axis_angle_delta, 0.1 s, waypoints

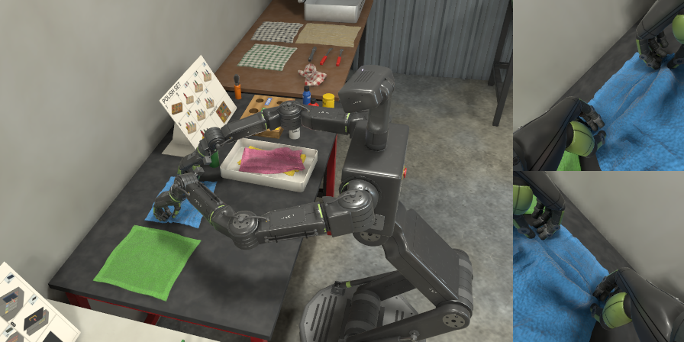R 706 -48 15, 3 0 -100, 96 29 3, 11, tips 16 38 122, 21 62 125, 4 66 124, -13 62 122, -28 63 109. L 697 143 15, 1 0 -100, -99 17 -1, 6, tips 17 -41 121, 21 -61 124, 4 -63 124, -13 -61 122, -28 -63 109. Base. Camera -69 1254 1206, 28 -74 -61, -95 -31 -6

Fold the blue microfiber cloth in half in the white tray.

right position: -0.1 -0.1 -0.5; rotation: -0.43 0.89 -0.17 0.5; gripper: 0.0; thumb: 0.1 0.9 -0.2; index: 0.0 -0.6 -0.2; middle: 0.0 -0.4 0.0; ring: 0.0 -0.1 0.0; little: 0.0 -0.1 0.0
left position: -0.2 0.1 -0.6; rotation: 0.44 0.85 0.29 0.6; gripper: 2.4; thumb: -0.2 1.8 0.4; index: 0.0 -0.3 0.1; middle: 0.0 0.0 0.1; ring: 0.0 -0.3 0.0; little: 0.0 -0.3 0.0
base: 0.0 0.0 0.0
